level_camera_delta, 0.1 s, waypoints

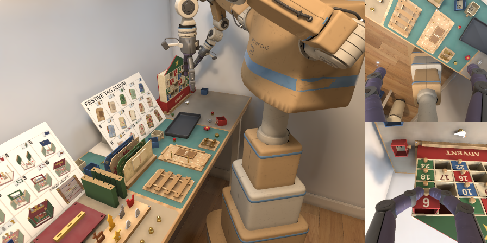R 51 461 1518, -52 82 22, -42 -2 -91, 7, tips 0 -12 146, 0 12 147. L 9 298 828, 0 100 0, -14 0 99, 126, tips 0 75 146, 0 -74 147. Base. Camera 679, -2 49 87, 100 5 0

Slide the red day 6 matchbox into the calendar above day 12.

R475500510500500500493t500504499i500495498 L500500500500500500500 B500500500
